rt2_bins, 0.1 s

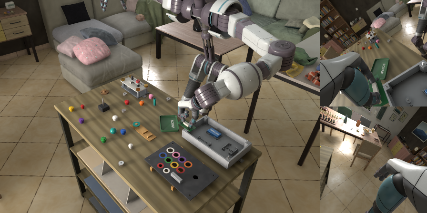R 419 -459 1313, -1 0 -100, 90 -44 -1, 119, tips 21 -14 152, 30 130 154, 6 130 155. L 639 485 1026, 1 0 -100, -1 100 0, 16, tips 22 -32 153, 23 -82 155, 9 -55 79. Base. Camera 1390 1165 1862, -52 -61 -60, -76 65 0

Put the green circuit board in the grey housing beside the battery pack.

0 128 128 128 128 128 128 0 128 128 128 128 128 128 128 128 128 117 141 122 127 128 129 254 128 128 128 128 128 128 128 128 128 128 128 128
